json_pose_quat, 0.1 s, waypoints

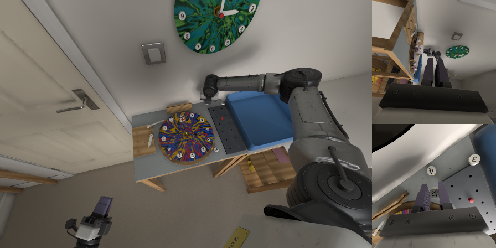R 507 -508 65, 15 -22 -96, -80 -60 1, 21. L 418 163 118, 57 -82 2, -1 1 100, 8. Base. Head -43 59. Camera 209 -46 692, 37 -35 -86, -69 -73 0
{"right": {"position": [0.507, -0.508, 0.065], "rotation": [0.064, 0.887, -0.442, 0.119], "gripper": 0.021}, "left": {"position": [0.418, 0.163, 0.118], "rotation": [0.681, 0.669, 0.207, 0.212], "gripper": 0.008}, "base": [0.000, 0.000, 0.000], "head": [-0.758, 1.038]}

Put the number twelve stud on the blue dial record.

{"right": {"position": [0.526, -0.444, 0.066], "rotation": [0.085, 0.766, -0.628, 0.103], "gripper": 0.000}, "left": {"position": [0.418, 0.164, 0.118], "rotation": [0.682, 0.667, 0.210, 0.215], "gripper": 0.009}, "head": [-0.771, 1.030]}
